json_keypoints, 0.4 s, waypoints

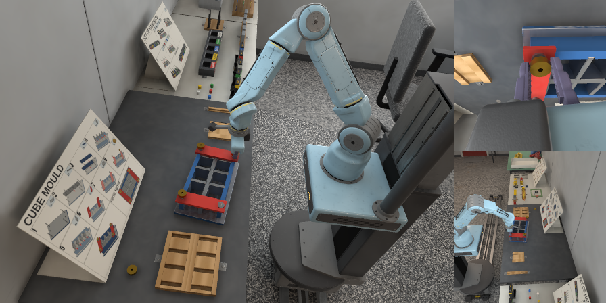R 473 22 95, -1 0 -100, -8 100 0, 27. Base. Camera 511 857 928, -1 -70 -71, -99 -8 10
{"arm": {"points": [473.4, 21.7, 215.4, 474.4, -1.4, 95.4, 470.6, 45.2, 95.5]}, "base": [0.0, 0.0, 0.000]}

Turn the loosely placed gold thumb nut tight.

{"arm": {"points": [464.9, 24.2, 214.9, 458.1, 16.3, 94.9, 469.9, 32.5, 94.9]}}
